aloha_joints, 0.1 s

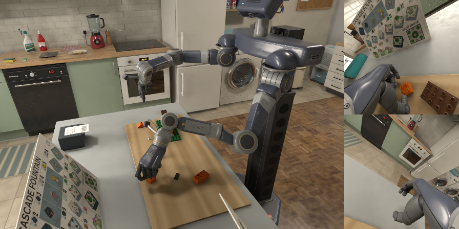R joints 31 87 -87 67 57 -115 125, 563 -299 130, -1 0 -100, -9 -100 0, 50, tips 15 14 124, 24 79 126, 7 79 125, -10 40 66, -21 39 59. L joints 25 53 -48 67 10 -81 50, 655 257 37, -1 0 -100, -85 -53 1, 30, tips 16 -16 107, 16 -78 108, 6 -43 74, -10 -40 66, -22 -39 59. Torso joints 565. Base. Camera 767 972 699, -25 -84 -47, -95 30 -3
[0.433, 0.931, -0.844, 1.163, 0.167, -1.420, 0.880, 0.31, 0.016, -0.016, 0.107, 0.016, -0.078, 0.108, 0.006, -0.043, 0.074, -0.010, -0.040, 0.066, -0.022, -0.039, 0.059, 0.534, 1.519, -1.521, 1.178, 0.988, -2.013, 2.179, 0.52, 0.015, 0.014, 0.124, 0.024, 0.079, 0.126, 0.007, 0.079, 0.125, -0.010, 0.040, 0.066, -0.021, 0.039, 0.059, 0.565, 0.000, 0.000, 0.000]

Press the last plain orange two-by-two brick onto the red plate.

[0.442, 0.915, -0.850, 1.176, 0.161, -1.404, 0.874, 0.24, 0.017, -0.021, 0.106, 0.017, -0.073, 0.107, 0.006, -0.044, 0.073, -0.010, -0.040, 0.066, -0.022, -0.039, 0.059, 0.533, 1.519, -1.521, 1.178, 0.988, -2.013, 2.179, 0.52, 0.015, 0.014, 0.124, 0.024, 0.079, 0.126, 0.007, 0.079, 0.125, -0.010, 0.040, 0.066, -0.021, 0.039, 0.058, 0.565, 0.000, 0.000, 0.000]
